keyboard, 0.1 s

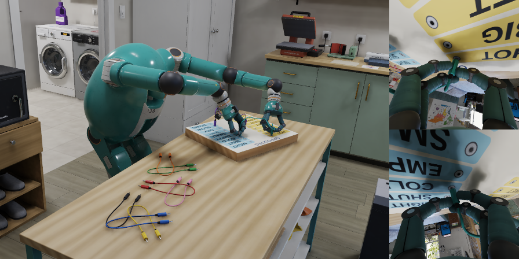R 252 640 1676, 56 82 -12, 45 -18 87, 0, tips 0 -10 129, 12 11 131, -12 -2 126. L 400 640 1713, -6 80 -60, 96 21 18, 0, tips 0 10 130, 12 -11 132, -12 2 126. Base. Camera 705, 2 35 94, 100 -6 0

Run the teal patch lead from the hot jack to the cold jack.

-
